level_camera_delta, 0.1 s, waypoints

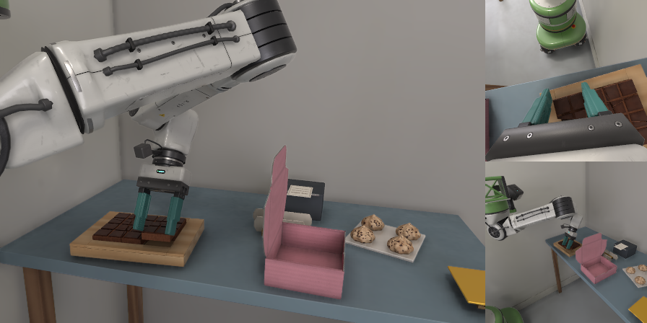R -164 327 701, -12 87 -49, -97 0 25, 58. Camera 402, 1 26 97, 100 -3 0

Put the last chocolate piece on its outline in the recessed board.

R498504502501499501494
